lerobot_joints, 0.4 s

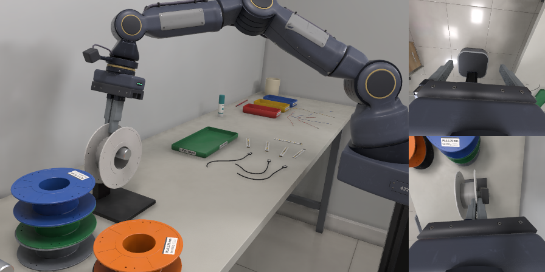R joints 64 45 36 47 -31 69 -41, 468 -679 183, 26 0 -97, 0 -100 0, 2. L joints -39 36 -3 80 -15 77 42, 445 -27 305, 0 0 -100, 0 -100 0, 110. Torso joints 510. Camera 1078 -116 452, -83 -45 -32, -49 87 7
{"right_j1.pos": 64.0, "right_j2.pos": 45.5, "right_j3.pos": 35.7, "right_j4.pos": 46.6, "right_j5.pos": -30.5, "right_j6.pos": 69.1, "right_j7.pos": -40.7, "right_grip.pos": 2, "left_j1.pos": -38.8, "left_j2.pos": 36.3, "left_j3.pos": -2.5, "left_j4.pos": 79.5, "left_j5.pos": -14.9, "left_j6.pos": 76.9, "left_j7.pos": 41.6, "left_grip.pos": 100, "t1.pos": 510.1}

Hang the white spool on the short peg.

{"right_j1.pos": 64.0, "right_j2.pos": 45.9, "right_j3.pos": 35.6, "right_j4.pos": 46.5, "right_j5.pos": -30.5, "right_j6.pos": 68.8, "right_j7.pos": -40.9, "right_grip.pos": 24, "left_j1.pos": -38.8, "left_j2.pos": 36.3, "left_j3.pos": -2.5, "left_j4.pos": 79.5, "left_j5.pos": -14.9, "left_j6.pos": 76.9, "left_j7.pos": 41.6, "left_grip.pos": 100, "t1.pos": 510.1}
